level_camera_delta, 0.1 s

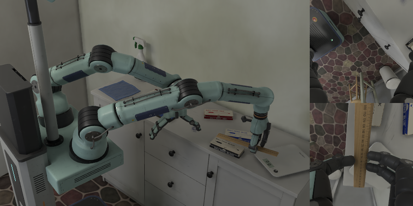R 492 1046 1359, 8 100 2, 57 -6 82, 25, tips 0 -26 159, 15 22 160, -15 22 161. L 113 1056 1477, 5 100 1, 98 -5 17, 152, tips 0 119 156, 15 -119 161, -15 -119 161. Camera 1149, 1 51 86, 100 -1 0

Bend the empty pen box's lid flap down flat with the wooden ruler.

R500496500500500500485t500513493i500489495m500489495 L500500500t500500500i500500500m500500500
